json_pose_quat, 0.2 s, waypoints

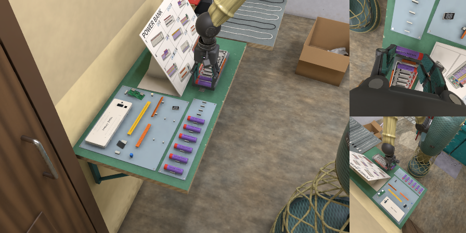R 648 -308 77, 1 1 -100, 96 -27 1, 64. Camera 650 665 926, 8 -67 -74, -100 -9 -3
{"arm": {"position": [0.648, -0.308, 0.077], "rotation": [0.001, 0.797, 0.603, 0.006], "gripper": 0.064}}

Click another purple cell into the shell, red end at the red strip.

{"arm": {"position": [0.643, -0.351, 0.077], "rotation": [0.004, 0.797, 0.603, 0.003], "gripper": 0.054}}
